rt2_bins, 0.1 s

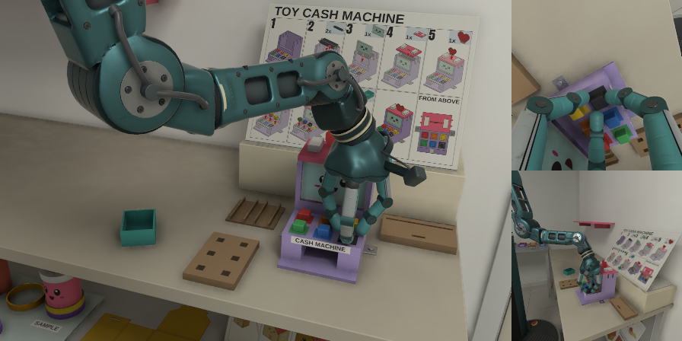R 498 17 70, 0 0 -100, -94 33 0, 23, tips 0 -20 153, 18 10 152, -17 10 153. Base. Camera 31 -450 456, 49 77 -42, 85 -52 3

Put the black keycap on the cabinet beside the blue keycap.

0 128 128 128 128 128 128 208 128 127 128 128 128 128 128 128 128 128 128 128
